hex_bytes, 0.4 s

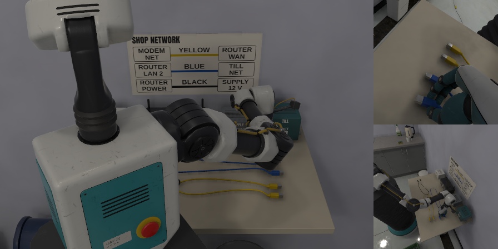R 261 972 1131, 16 96 23, -6 24 -97, 7, tips 14 36 124, 24 59 125, 6 58 124, -10 41 57, -22 40 52. Base. Camera 994, -1 59 81, 100 2 0

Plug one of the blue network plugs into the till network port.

8127D8741800800800FFF7FD7AD83080882681580982B81A80680C7F3800800800800800800
